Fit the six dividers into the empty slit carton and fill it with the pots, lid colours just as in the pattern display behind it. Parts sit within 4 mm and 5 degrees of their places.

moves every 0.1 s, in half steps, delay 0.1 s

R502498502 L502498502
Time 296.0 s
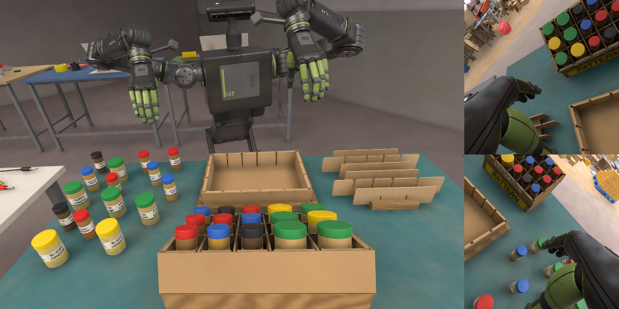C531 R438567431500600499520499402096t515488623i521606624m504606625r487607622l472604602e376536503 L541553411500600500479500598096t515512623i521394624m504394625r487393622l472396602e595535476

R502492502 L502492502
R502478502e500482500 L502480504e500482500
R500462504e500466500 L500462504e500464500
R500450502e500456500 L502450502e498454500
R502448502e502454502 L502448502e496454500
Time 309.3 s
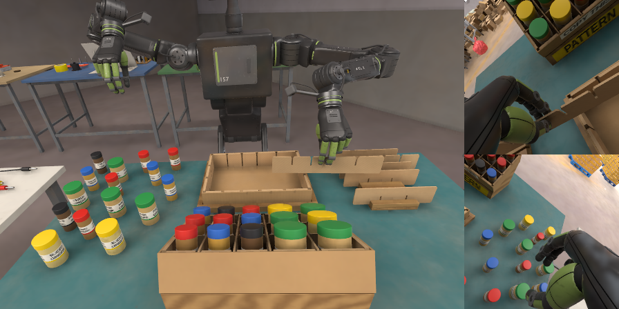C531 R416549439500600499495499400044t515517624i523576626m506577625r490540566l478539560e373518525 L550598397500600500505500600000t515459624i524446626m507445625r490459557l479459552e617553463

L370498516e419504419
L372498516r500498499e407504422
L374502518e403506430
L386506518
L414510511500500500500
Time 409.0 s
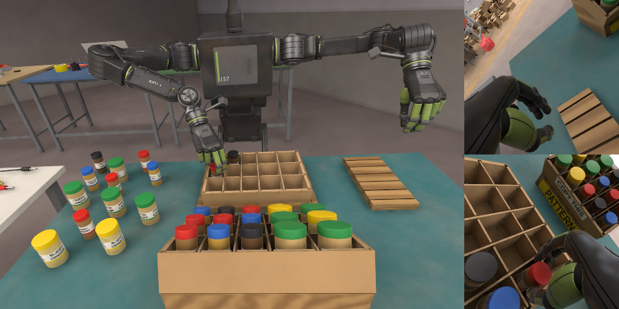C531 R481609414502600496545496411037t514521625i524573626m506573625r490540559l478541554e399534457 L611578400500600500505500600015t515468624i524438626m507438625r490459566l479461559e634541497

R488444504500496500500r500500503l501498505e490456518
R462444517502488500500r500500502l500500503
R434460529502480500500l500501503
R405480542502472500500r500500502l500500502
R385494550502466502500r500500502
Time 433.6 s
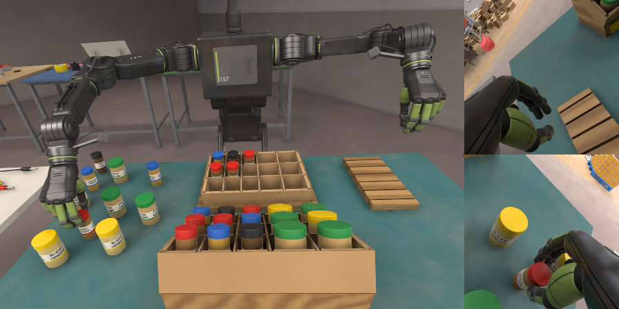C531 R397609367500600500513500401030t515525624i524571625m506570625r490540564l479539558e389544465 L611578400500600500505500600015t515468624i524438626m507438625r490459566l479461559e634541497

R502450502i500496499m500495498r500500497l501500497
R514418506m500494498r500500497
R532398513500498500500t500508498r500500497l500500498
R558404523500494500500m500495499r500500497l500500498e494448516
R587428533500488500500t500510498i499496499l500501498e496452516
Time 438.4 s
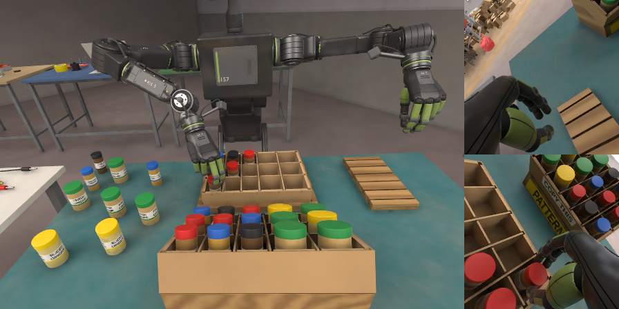C531 R478601398501600498544498410036t515521624i524572625m506572625r490541560l479540554e404528455 L611578400500600500505500600015t515468624i524438626m507438625r490459566l479461559e634542497

R431448533500514500500r500499505l500500502e449468549
R403468546502518500500r500499505l500500502e427486567
R385486554502520500500e417502581
R379498558502522502500l500500502e418514591
R381500558502524500500r500500501l500500502e422534599
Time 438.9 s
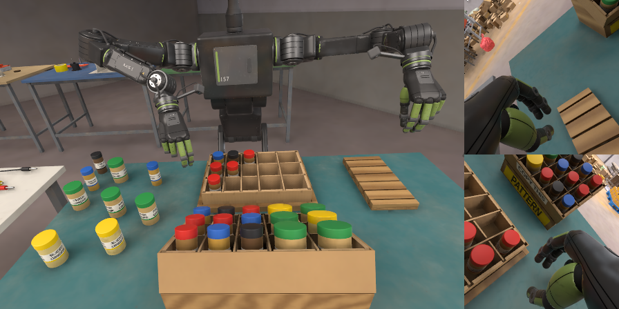C531 R454595409500600498529498404037t515521624i524573625m506572625r490540565l478540557e385525475 L611578400500600500505500600015t515468624i524438626m507438625r490459566l479461559e634541497

R383506556504522500500r500500501e428550605
R389510552504520502500l500500502
R415522541502516502500
R444530527502512500500
R474522514
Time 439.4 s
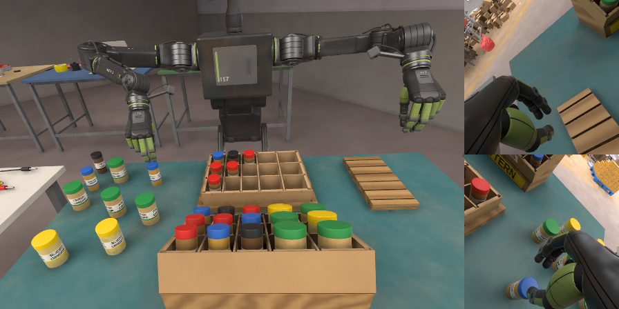C531 R429600421501600500513500401037t515521624i524573625m506572625r490540566l478540559e371537498 L611578400500600500505500600015t515468624i524438626m507438625r490459566l479461559e634541496

R492506504
hold
hold
R500508502t500496500i500503500m500504500
R500518502
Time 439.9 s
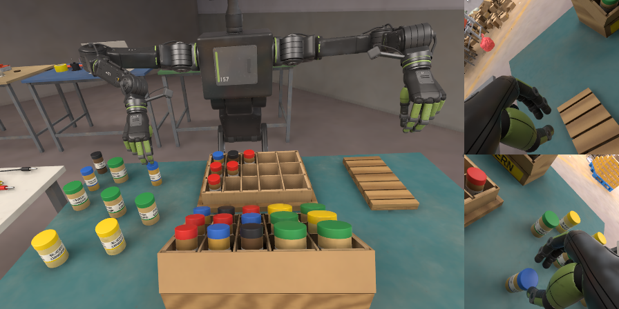C531 R428601422500600500512500401038t515520624i524574625m506573625r490540566l478540559e371538498 L611578400500600500505500600015t515468624i524438626m507438625r490459566l479461559e634541496

R498528502
R498530502
R500528502
R500522502
R500514502
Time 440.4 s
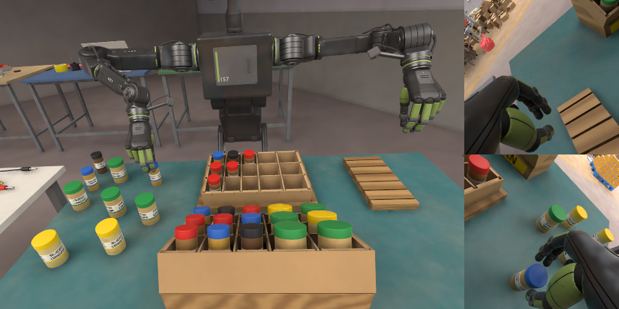C531 R428609422500600501512500401044t515517624i524576625m506576625r490540566l478540559e371540497 L611578400500600500505500600015t515468624i524438626m507438625r490459566l479461559e634541496

hold
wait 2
Rt500506500i500496500m500495500
hold
Rt500506500i500496500m500495500
Rt500504500i500496500m500495500
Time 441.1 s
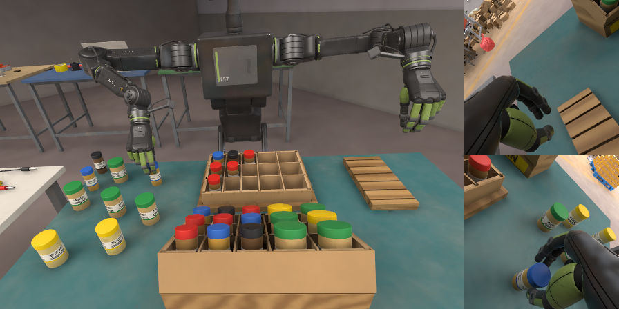C531 R428610422500600500512500401035t515522624i524572625m506572625r490540566l478540559e371540496 L611578400500600500505500600015t515468624i524438626m507438625r490459566l479461559e634541496

Rt500504500i500496500m500495500
Rt500499500i500496500m500498500
Rt500502499i499500500
Rt501507499i499499500m500498499r500500499l501500499
Rt501513497i499498499m500496498r500500497l501500497
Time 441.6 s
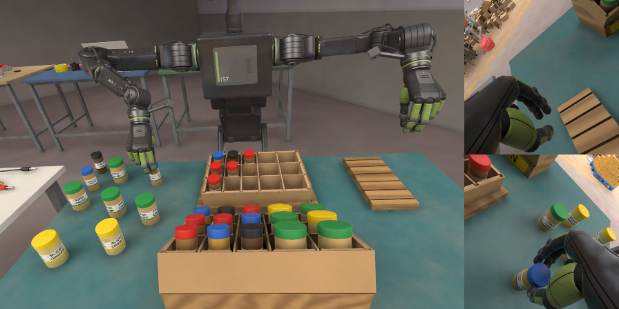C531 R428610422500600500512500401031t515523624i524570625m506569626r490540566l478540559e371540497 L611578400500600500505500600015t515468624i524438626m507438625r490459566l479461559e634541496

Rt501513497i500495499m500494498
R498482502r500500497
R498452502i499494499m500493498r500500497l500500498
R506420500t500510498l500500498
R520398498500498500500r500500497l501501498
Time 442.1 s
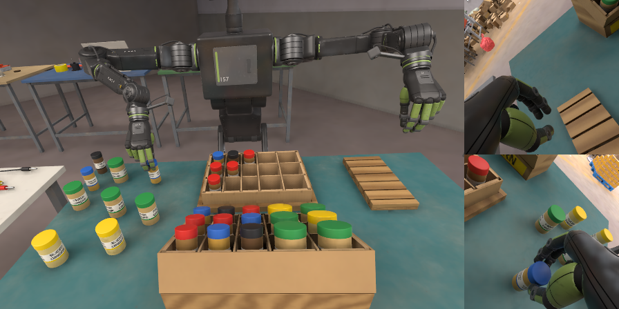C531 R429601421501600500512500401029t515525624i524570625m506569625r490540561l479540555e371538498 L611578400500600500505500600015t515468624i524438626m507438625r490459566l479461559e634541496

R542396495500494502500r500500497l501501498
R570408493500490502500
R594432490500488500500t501511498i500495499m500494498r500501498l500500498
R610460488500486500500
R618482486500484500500e562452409
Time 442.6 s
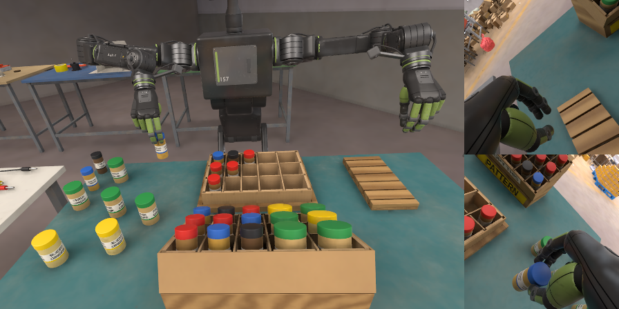C531 R446581420500600500520500402029t515525624i524569625m506569625r491540558l479541553e378526484 L611578400500600500505500600015t515468624i524438626m507438625r490459566l479461559e634541496

R620494486500484498500r499501499l500501499e571458411
R618498488500486498500e579466415
R618498488500486498500e585476419
R620496488498484498500r500501499e591480426
R620498488498484500500
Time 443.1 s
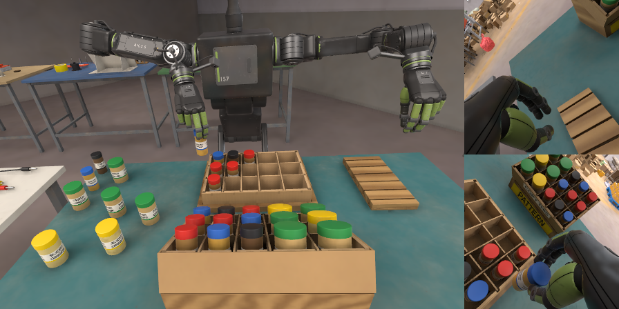C531 R478579415500600501534501406029t515525624i524569625m506569625r490541557l479542551e400517461 L611578400500600500505500600015t515468624i524438626m507438625r490459566l479461559e634541497

R612498490498484500500
R602498490500486498500
R578512493500490498500e567504465
R546534497498494498500e546514475
R518550500e524526482
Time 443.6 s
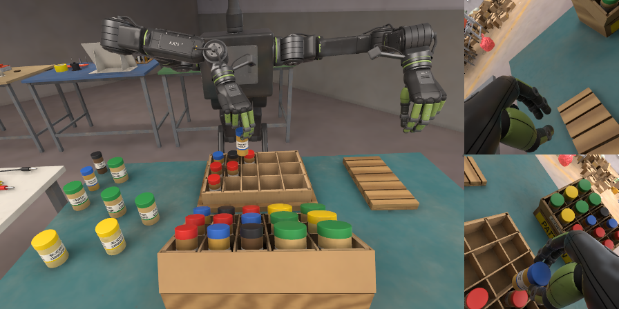C531 R506583412499600500545501411029t515525624i524569625m506569625r490542556l479542551e421518450 L611578400500600500505500600015t515468624i524438626m507438625r490459566l479461559e634541497

R504554502e512532484
R498542502e504522490
R498520502e504514494
Re502504498
hold
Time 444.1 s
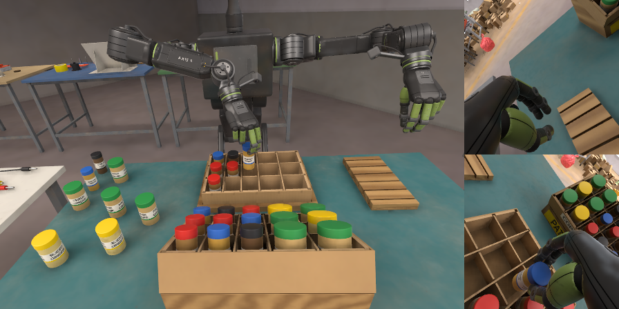C531 R507592412500600500545500411029t515525624i524569625m506569625r490542556l479542551e422523447 L611578400500600500505500600015t515468624i524438626m507438625r490459566l479461559e634541497

hold
R496522504500500498500
R496548506498500496500
R496562506
R496560502
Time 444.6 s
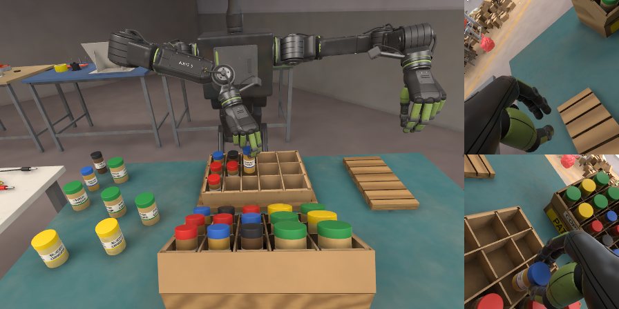C531 R507601413502600499545499411029t515525624i524569625m506569625r490542556l479542551e422529446 L611578400500600500505500600015t515468624i524438626m507438625r490459566l479461559e634541497

R498550502e508528492
R500534502
R500516502
hold
hold
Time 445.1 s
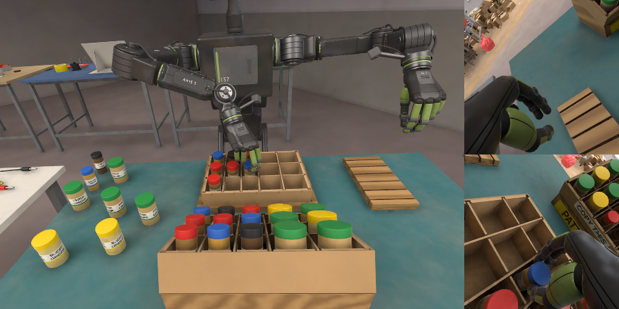C531 R507609412502600499545498411029t515525624i524569625m506569625r490542556l479542551e423534445 L611578400500600500505500600015t515468624i524438626m507438625r490459566l479461559e634542497

hold
Rt500508498i499496499m500496499r500501500
Rt500503500i500499500m500499500
Rt500499500i500501500m500501500r500499500
Rt500497500i500503500m500503500r500499500
Rt500497500i500504500m500504500
Rt500497500
Ri500501500r500499502l500499501
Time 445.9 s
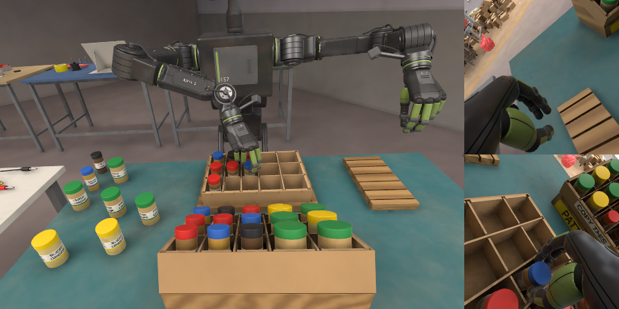C531 R507609413502600499545498411037t514521624i524573625m506573626r490542556l479542551e423534445 L611578400500600500505500600015t515468624i524438626m507438625r490459566l479461559e634542496

Rr500499504l501497503
R498492502l500498505
R498468502r500500506
R496444502l500500502
R486446502r500500504l500500502
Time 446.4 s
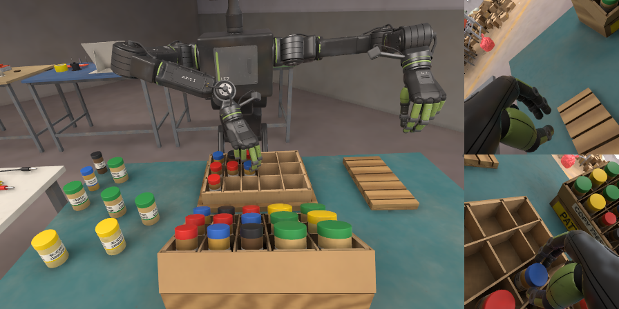C531 R507603413502600499545498411038t514520624i524573625m506573626r490540563l478539556e422530446 L611578400500600500505500600015t515468624i524438626m507438625r490459566l479461559e634542497

R470462503500502500500
R438478505500504500500r500500502l500500502e448482525
R406490506500508500500e427488537
R382496508500508500500l501500502e407496554
R372498510502508500500e401504566
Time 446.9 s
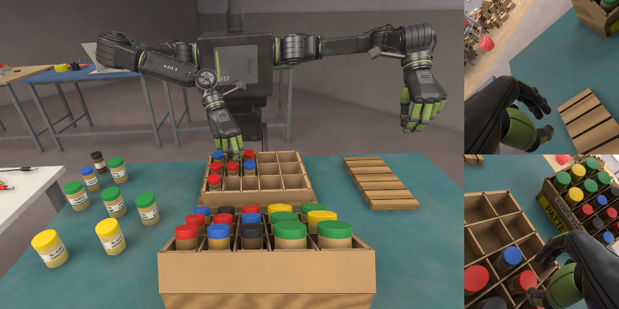C531 R484598414502600499540498409038t514520624i524573625m506573626r490540566l479539559e405527455 L611578400500600500505500600015t515468624i524438626m507438625r490459566l479461559e634541497

R370496510502510500500e403508576
R370498510500510502500e409510584
R370500508500510502500e416514591
R370500508502510500500e424520597
R370498510502510500500e436522599
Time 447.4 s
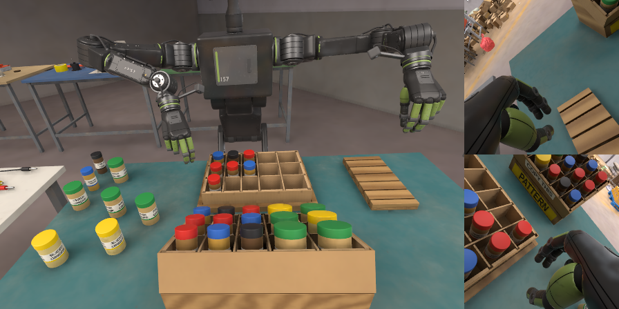C531 R453598416501600499532499405038t514520624i524573625m506573626r490540566l479539560e381530479 L611578400500600500505500600015t515468624i524438626m507438625r490459566l479461559e634541497

R368498508500510502500e446528599
R370500508500510502500e454538599
R370500508502510502500e464546593
R370498508502510502500e475542582
R368498510502510502500e483530578
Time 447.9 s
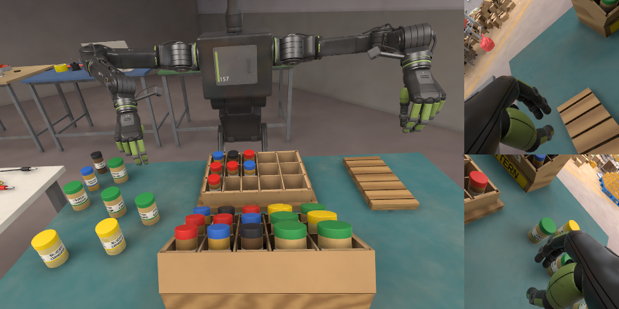C531 R418598417501600500523500403038t514520624i524573625m506573626r490540566l479539560e369540504 L611578400500600500505500600015t515468624i524438626m507438625r490459566l479461559e634541496

R370500510500510500500
R372500508500510500500
R374502508500508502500
R382504508500508502500
R406510506500506502500
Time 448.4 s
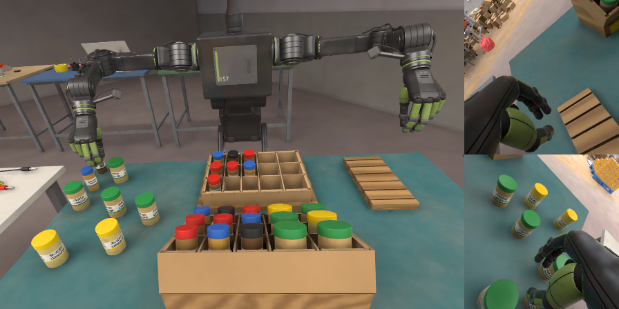C531 R381599420501600500514499401038t514520624i524573625m506573626r490540566l479539560e368546518 L611578400500600500505500600015t515468624i524438626m507438625r490459566l479461559e634541496

R436516505500506502500
R468510503
hold
R500498500
hold
Rt501497500i500503500m500503500
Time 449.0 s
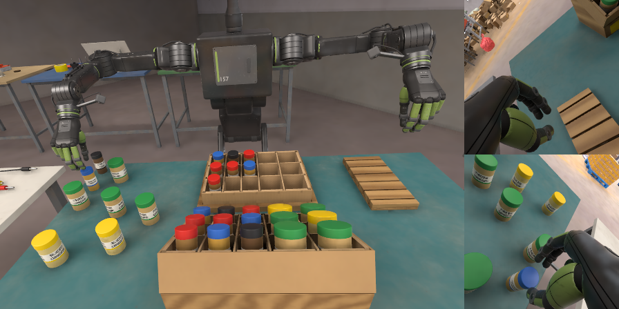C531 R374601420500600500512500401038t514520624i524573625m506574626r490540566l479539560e368547519 L611578400500600500505500600015t515468624i524438626m507438625r490459566l479461559e634541496

R500506500
R500516498
R500526498t500499500
R500530500
R500528502
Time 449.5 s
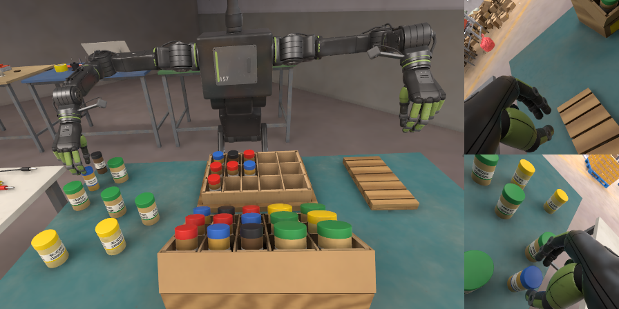C531 R374607420500600500512500401044t515517624i524576625m506576626r490540566l479539560e368546518 L611578400500600500505500600015t515468624i524438626m507438625r490459566l479461559e634541496

R500522502500500500500
R500512502
R500504502
hold
hold
hold
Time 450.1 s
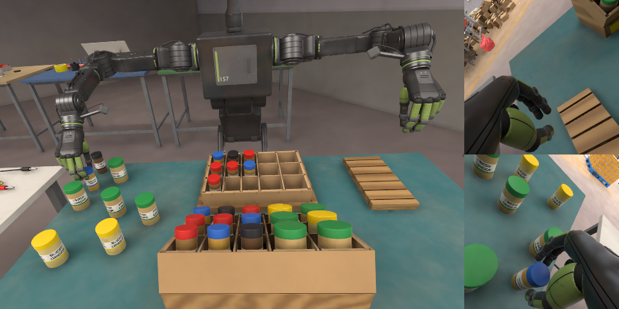C531 R374610419500600500512500401044t515517624i524576625m506576626r490540566l479539560e368547517 L611578400500600500505500600015t515468624i524438626m507438625r490459566l479461559e634541496

hold
R502498500
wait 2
R502498502
hold
Rt500506500i500495500m500494500
hold
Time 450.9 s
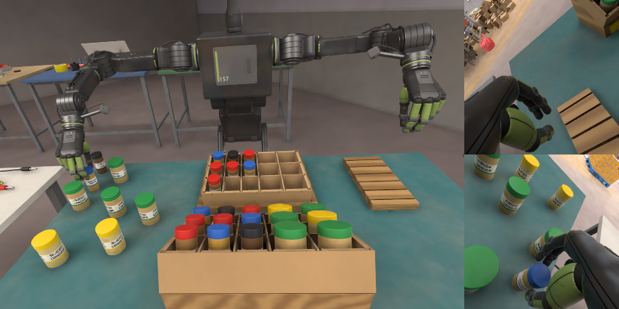C531 R375610419500600500512500401039t515520625i524574625m506573626r490540566l479539560e368546517 L611578400500600500505500600015t515468624i524438626m507438625r490459566l479461559e634541496

Ri500495500m500494500
Rt500504500i500495500m500494500
Rt500504500i500495500m500494500
Rt500499500i500495500m500499500
Rt500503499i499499500m500498499
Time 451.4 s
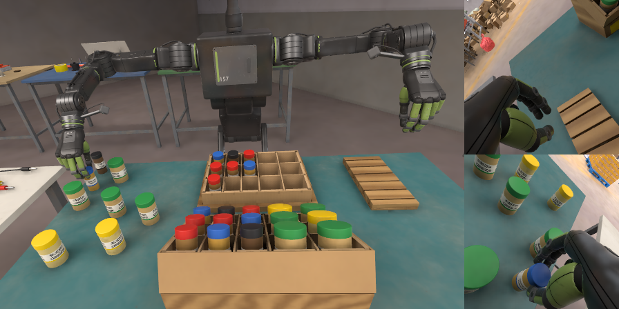C531 R375610419500600500512500401032t515521625i524568626m506568626r490540566l479539560e368547517 L611578400500600500505500600015t515468624i524438626m507438625r490459566l479461559e634541496

Rt500509498i499499499m500497498r500500499l500500499
Rt501514497i499497499m500495498r500500497l500500497
Ri499495499m500494498
R500492500r500500497l501500497
R500462500m500493498r500500497l501501497
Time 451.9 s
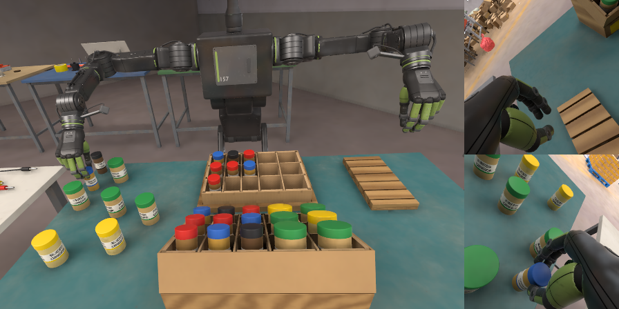C531 R375609419500600500512500401029t515524624i523569625m506568625r491540563l479539556e368546517 L611578400500600500505500600015t515468624i524438626m507438625r490459566l479461559e634541496

R504428500
R520398498500498500500r499500497l500500498
R542386491500496500500r499500497l500500498
R574400485500494500500
R602426480502490500500r500501497l500501498
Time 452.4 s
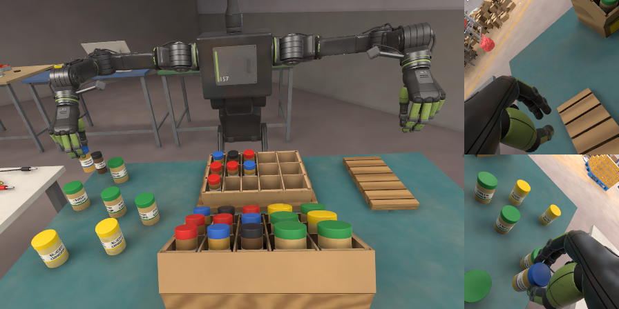C531 R383585418500600499515499401029t515524624i523568625m506568625r490540559l479540553e368544516 L611578400500600500505500600015t515468624i524438626m507438625r490459566l479461559e634541496

R620458476502490500500e507466450
R628482476500490500500e509464444
R632492476500488500500r500501499l500501499e515462434
R632498476500488498500e521464426
R632496476498488498500e529460420
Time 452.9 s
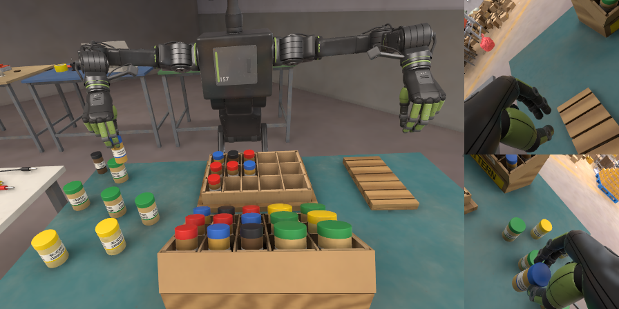C531 R418580411500600500525500403029t515524624i523568625m506568625r490542556l478541551e371535499 L611578400500600500505500600015t515468624i524438626m507438625r490459566l479461559e634541496

R632498476500490500500t500511498m500494498r500502499e539460411
R630498476500490500500e548464407
R630498476498488498500e557466411
R630498478498488498500e567468411
R628498478500490500500e575470413
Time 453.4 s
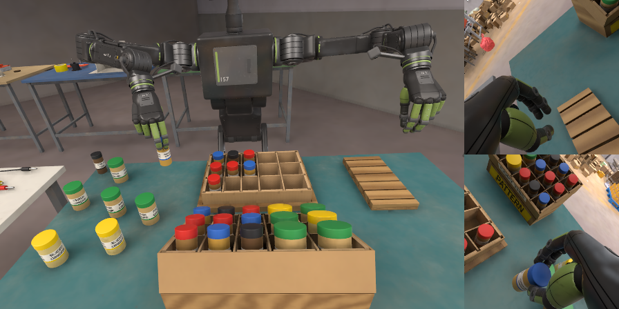C531 R453580404500600500535500406029t515524624i523568625m506568625r490543556l478542551e385525475 L611578400500600500505500600015t515468624i524438626m507438625r490459566l479461559e634542496

R630496476500490500500e585476415
R630498476498488498500e591484420
R622498478498488498500e591492430
R610500480498490498500e587496443
R578518487
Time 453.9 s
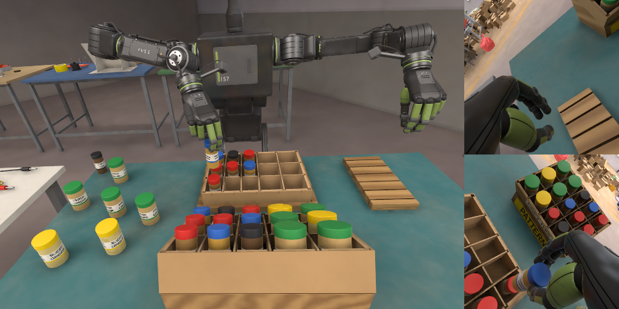C531 R487580397500600500544501410029t515524624i523568625m506568625r490543556l478542551e409520454 L611578400500600500505500600015t515468624i524438626m507438625r490459566l479461559e634541497

R546538493498496500500
R516554498
R502556500
R496536504
R498510504
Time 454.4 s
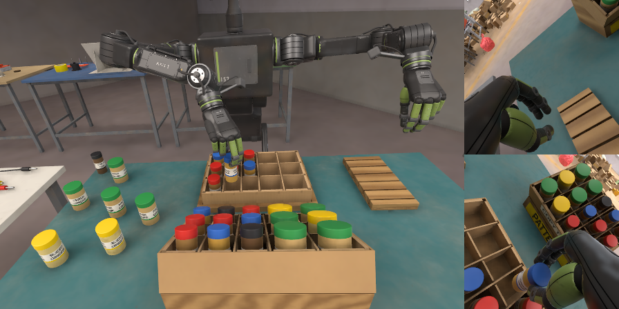C531 R494592396500600500546500411029t515524624i523568625m506568625r490543556l478542551e414527450 L611578400500600500505500600015t515468624i524438626m507438625r490459566l479461559e634541497

hold
hold
hold
hold
R496498502
R494498502
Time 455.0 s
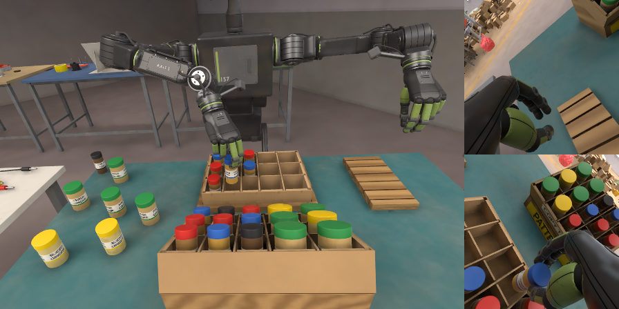C531 R494592396500600500546500411029t515524624i523568625m506568625r490543556l478542551e414527450 L611578400500600500505500600015t515468624i524438626m507438625r490459566l479461559e634541497

hold
hold
hold
R500522504498500498500e504508496
R500546506498500496500e500522494
R498560506e500534492
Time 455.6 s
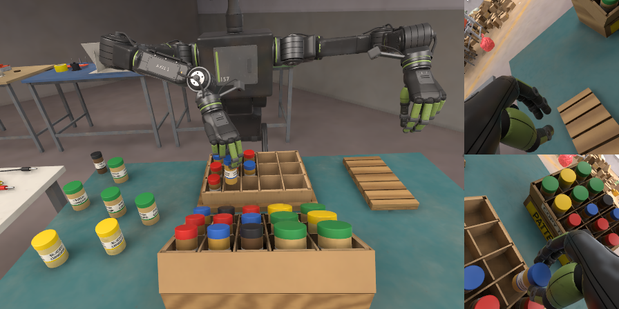C531 R493596396500600499546499411029t515524624i523568625m506568625r490543556l478542551e414529449 L611578400500600500505500600015t515468624i524438626m507438625r490459566l479461559e634541497

R498558504498500498500e502534492
R498548502
R498532502
R498516502
R500504502
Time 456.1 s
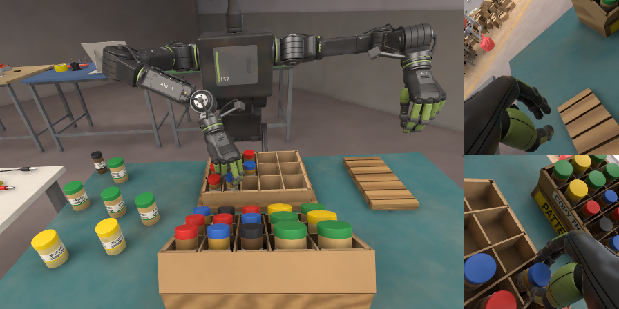C531 R493609396502600499546498411029t515524624i523568625m506568625r490543556l478542551e414536448 L611578400500600500505500600015t515468624i524438626m507438625r490459566l479461559e634541497

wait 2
Rt501509499i500496499m500495499
Rt500503500i500499500m500498500
Rt500499500i500501500m500501500
Rt500497500i500504500m500503500
Rt500495500i500505500m500505500
